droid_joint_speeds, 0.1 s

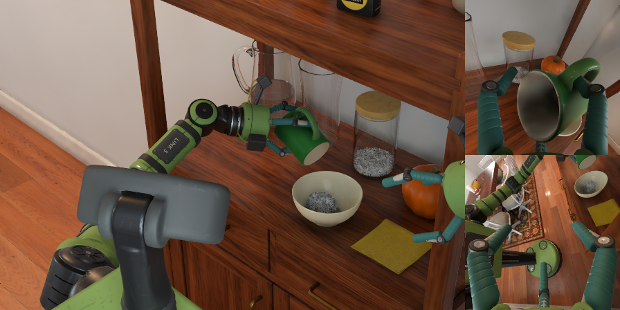R joints 96 37 -60 74 -47 90 -48, 494 -70 333, -14 81 -57, 98 18 0, 102. L joints 60 45 -30 56 -71 52 -16, 721 331 180, 77 -60 -23, -33 -68 66, 90. Torso joints 629. Camera -323 -576 1080, 55 61 -57, 72 -69 -4

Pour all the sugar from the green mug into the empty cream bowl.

[0.00, 0.00, 0.00, -0.01, 0.00, 0.00, -0.01, 0.00, 0.05, 0.11, -0.11, -0.11, -0.34, -0.07, -0.83, 0.21, 0.000]
